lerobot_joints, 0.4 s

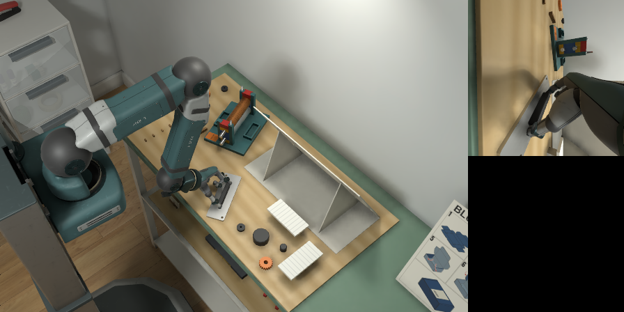R joints 3 72 130 -74 -52, 451 -38 30, 36 -49 -79, 81 59 0, 53, tips 15 0 125, 15 91 125, 6 44 66. Torso joints 855. Base. Camera -48 -895 1467, 33 52 -78, 83 -56 -2
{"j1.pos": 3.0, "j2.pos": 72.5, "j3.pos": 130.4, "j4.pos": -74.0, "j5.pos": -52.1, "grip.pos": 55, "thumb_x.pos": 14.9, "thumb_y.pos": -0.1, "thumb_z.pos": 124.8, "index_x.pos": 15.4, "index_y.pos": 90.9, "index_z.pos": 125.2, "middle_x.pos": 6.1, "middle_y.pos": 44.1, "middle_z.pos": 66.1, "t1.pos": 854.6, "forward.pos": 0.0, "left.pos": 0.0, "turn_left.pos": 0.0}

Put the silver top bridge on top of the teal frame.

{"j1.pos": 4.7, "j2.pos": 67.5, "j3.pos": 130.1, "j4.pos": -61.8, "j5.pos": -39.1, "grip.pos": 39, "thumb_x.pos": 15.3, "thumb_y.pos": 6.0, "thumb_z.pos": 125.5, "index_x.pos": 15.8, "index_y.pos": 83.9, "index_z.pos": 126.1, "middle_x.pos": 6.1, "middle_y.pos": 44.1, "middle_z.pos": 65.2, "t1.pos": 854.6, "forward.pos": 0.0, "left.pos": 0.0, "turn_left.pos": 0.0}
